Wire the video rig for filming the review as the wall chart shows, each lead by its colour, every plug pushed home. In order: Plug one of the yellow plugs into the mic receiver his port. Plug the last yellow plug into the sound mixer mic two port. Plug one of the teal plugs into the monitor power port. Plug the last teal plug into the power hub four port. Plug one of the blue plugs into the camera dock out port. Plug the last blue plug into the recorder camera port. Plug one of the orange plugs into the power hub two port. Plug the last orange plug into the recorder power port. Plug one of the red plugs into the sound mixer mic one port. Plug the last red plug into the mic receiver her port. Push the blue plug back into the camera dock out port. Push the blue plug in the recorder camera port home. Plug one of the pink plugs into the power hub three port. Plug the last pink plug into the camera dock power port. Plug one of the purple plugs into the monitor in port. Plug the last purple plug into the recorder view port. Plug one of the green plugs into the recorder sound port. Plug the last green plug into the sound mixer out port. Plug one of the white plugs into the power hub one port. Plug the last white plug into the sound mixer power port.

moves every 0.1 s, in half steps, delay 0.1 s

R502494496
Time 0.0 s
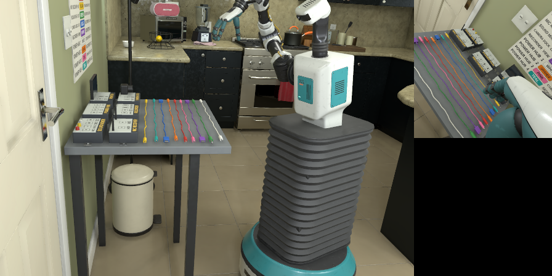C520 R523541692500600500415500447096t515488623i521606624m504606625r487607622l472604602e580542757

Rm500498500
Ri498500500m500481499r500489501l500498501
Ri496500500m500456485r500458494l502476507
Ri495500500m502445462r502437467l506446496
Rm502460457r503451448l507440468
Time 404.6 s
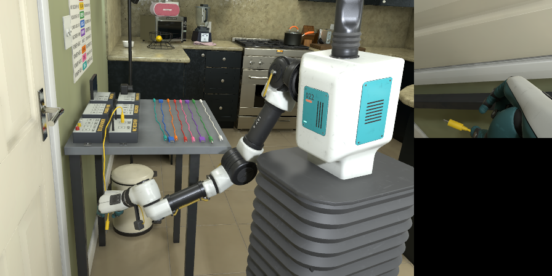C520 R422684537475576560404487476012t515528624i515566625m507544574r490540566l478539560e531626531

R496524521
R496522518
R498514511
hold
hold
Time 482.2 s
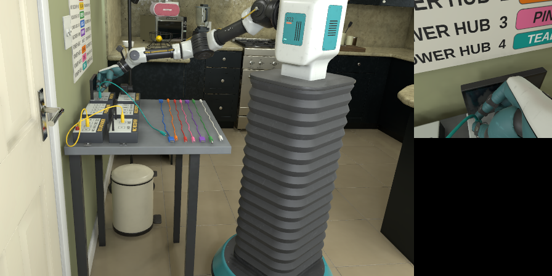C520 R381603669477578441407501538000t516536624i518552626m506544564r491541558l479540552e495550682

Rt502524491i504477489m500501499
Rt502524490r500501499l500501499
Rr500501499
Rr500502499
R505508496
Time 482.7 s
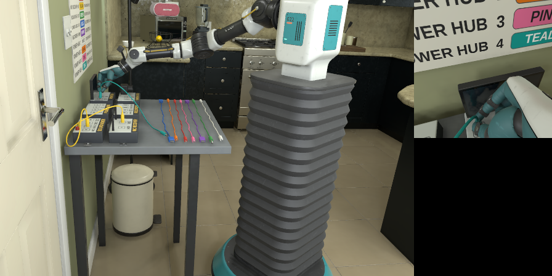C520 R381604670477577441407501537000t515535624i517551625m506545563r490542556l478542551e495549681

R505510496
R504512495
R504514495
R505516494
hold
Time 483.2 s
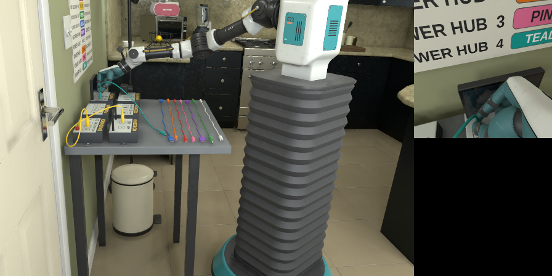C520 R381604671477577441407501537000t516535624i517551625m506545563r490543556l478542551e494549680

hold
hold
R505514496
R508512497
R509514498
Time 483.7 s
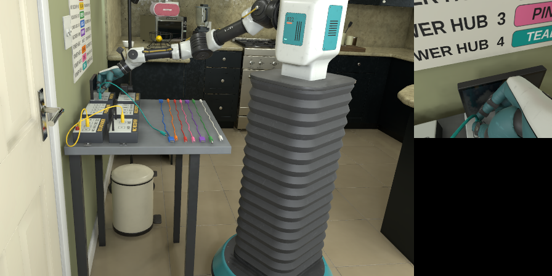C520 R381605670477577441407501537000t516535624i517551625m506545563r490543556l478542551e493550679

R510516497
hold
hold
R508518497
hold
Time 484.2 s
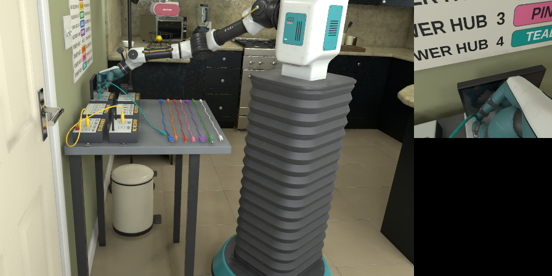C520 R381605670477577441407500537000t516536624i517551626m506545563r490543556l478542551e493550679

hold
hold
R510520497
R510524497
R510528497
R512530496
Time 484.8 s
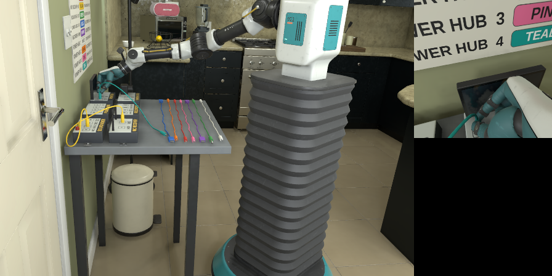C520 R381605671476577440407500537000t517536624i517551626m506545563r490543556l478542551e493550679

hold
hold
R511532494
R511534494t500520493i503481492
R511536494t499515496i502486495m500499501r500499501l500500501
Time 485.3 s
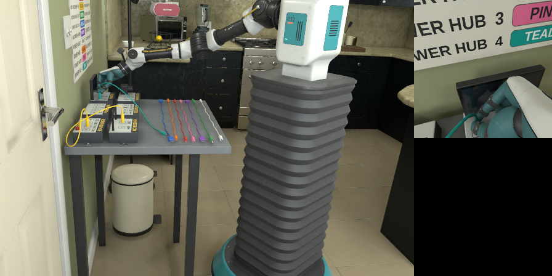C520 R381605671476577440407499537000t518536624i517551626m506545563r490543556l478542551e493550678

R511538494t498509498i501492497m500499503r500499502l501499502
Rm500499504r500499503l501499503
Rm500499504r500499504l501499503
hold
hold
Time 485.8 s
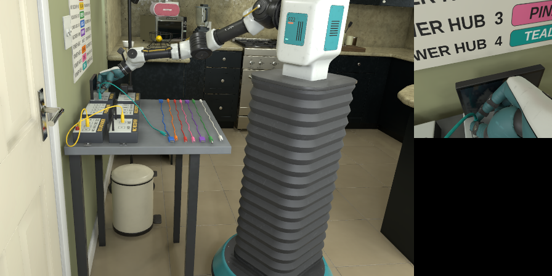C520 R381605671476576440407499537000t519535625i518551626m506544567r490542560l479541554e492549677

R510528493m500500502l500499501
R508518494
R506508495
R505502496
R506500498
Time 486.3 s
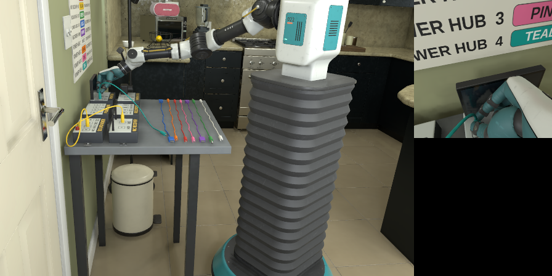C520 R381605671477577440407501537000t518535625i517552626m506543569r490541561l479540555e493550678

Rr500500501
Rt499511497i501490497
Rt499512496i502489496
Rt499514496i502488496m500500499r500500499
Rt499512496i501490496
Rt498505498i499499499m500500502r500499502l500500501
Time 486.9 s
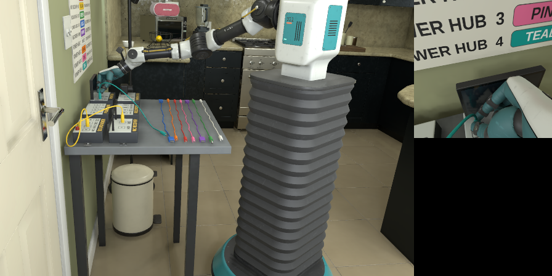C520 R381605671478577441407501537000t517535625i518552626m506543569r490541561l479539556e493549679

Rt498497499i498509500m500500505r500498503l500500503
Rt498495499i498517501m500500505r500498503l500500504
Rt498495499i498519500r500500502l501499502
R505498496t498496500i499508499l501500501
Ri500501499r500501501
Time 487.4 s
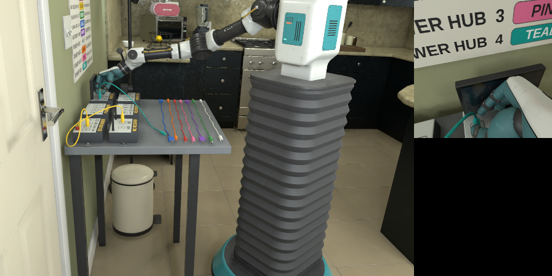C520 R381606671478578441407502537009t515530624i515564626m506543574r490539564l478539559e493550679

Rt500500501r500500501
hold
hold
R506486501
R506474508i499503501
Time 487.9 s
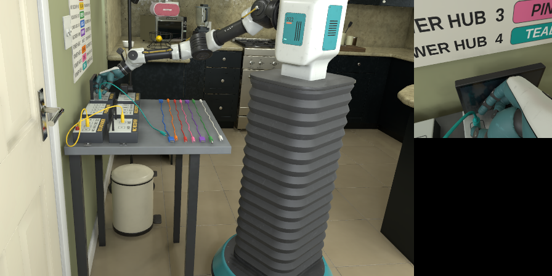C520 R381606671478578441407501537010t515529625i515563625m506543574r490540566l479539559e494550679

R508464514
R511464514i500501500
R512472509i500499500
hold
hold
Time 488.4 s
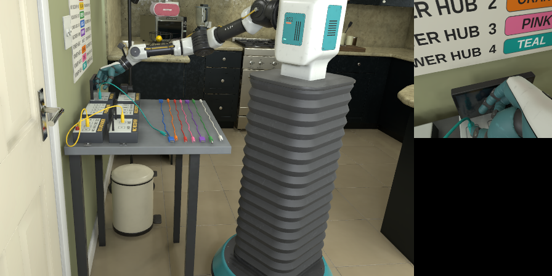C520 R382600674478578441407501537011t515529625i515565625m506543574r490540566l479539559e496546686

hold
hold
hold
R515482486500498500500
R527472469500492500500
R546474448498484501500
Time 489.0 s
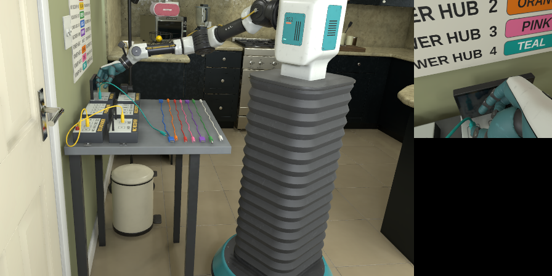C520 R383599673478578441407502536010t515529625i515565626m506543574r490540566l479539559e496546687

R558486431497478500500
R567496417497474500500
R568496408497472500500
R572498406496472498500i500498499
R572496406496472498500i500499500
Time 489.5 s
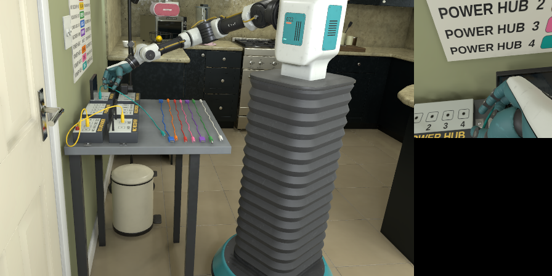C520 R397597655490576436401502517011t515529625i515565626m506543574r490540566l479539559e501535699

R573496407496472498500
R570496410497472500500
R564496419497474500500
R557496429497478500500
R545494443497484500500
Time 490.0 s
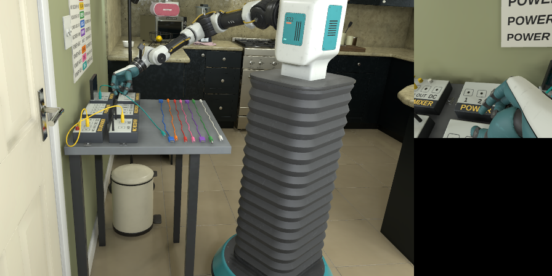C520 R413597634506575434400503494010t515529625i515564626m506543574r490540566l479539559e501528701

R533496457497488500500
R521496474
R512496489500496500500
hold
hold
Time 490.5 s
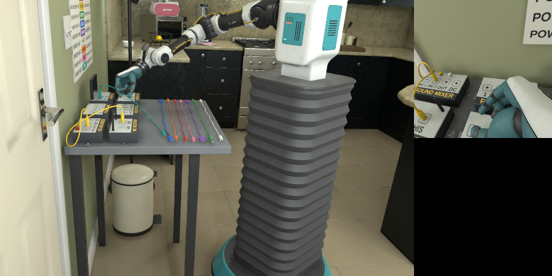C520 R419597627511574434401503486010t515529625i515564626m506543574r490540566l479539559e502530702

hold
B500500496
B500500483
B499499465
B499499448
B499499438
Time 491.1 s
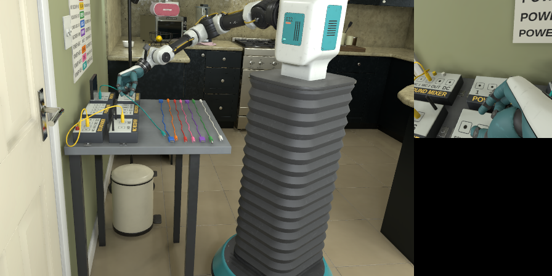C520 R419597635508574433400503491010t515529625i515564626m506543574r490540566l479539559e506529706

B499499435
B498498438
B499499448
B499499462
B500500481
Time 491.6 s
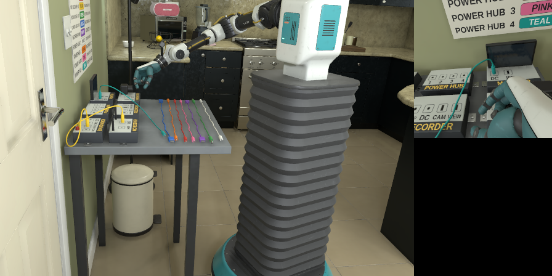C520 R429597672493574433401503513010t515529625i515564626m506543574r490540566l479539559e528529723

hold
hold
hold
hold
hold
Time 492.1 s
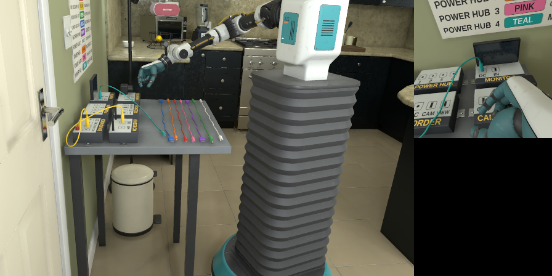C520 R431597677491574433401503516010t515529625i515564626m506543574r490540566l479539559e532529725

R512498476500494500500
R518502454498488501500
R525508431498484501500
R530510420498480501500
R536512405497476500500
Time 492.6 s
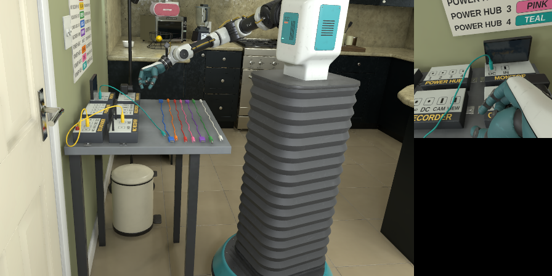C520 R433598671495573432400502509010t515529625i515564626m506543574r490540566l479539559e534535724

R537514399497474500500
R538516394497474500500
R538516394497472500500
R538514394497472500500
R536514395496472501500
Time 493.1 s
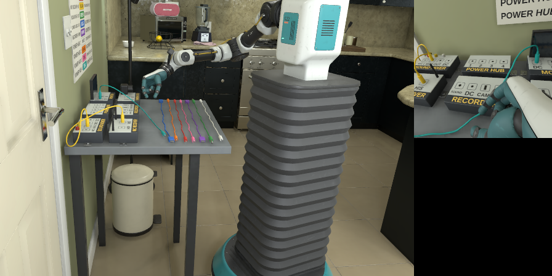C520 R443602646510572431401503488010t515529625i515564626m506543574r490540566l479539559e537557713

R537516397496474501500
R537516397497474500500
R539516395498472501500
R536514395498472501500
R537516397497474500500
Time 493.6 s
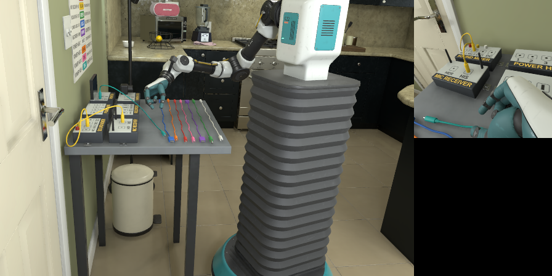C520 R452607621526570433406502465010t515529625i515564626m506543574r490540566l479539559e537576693

R536514398497474500500
R534514406497476500500
R528512421498480501500
R521522444498486501500
R513528470498492501500
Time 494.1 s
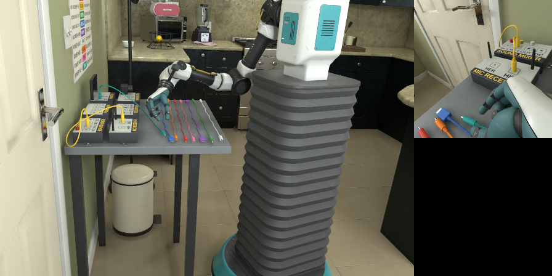C520 R462611596540568439417500445010t515529625i515564626m506543574r490540566l479539559e537587666

R504522489
hold
R502496499
hold
hold
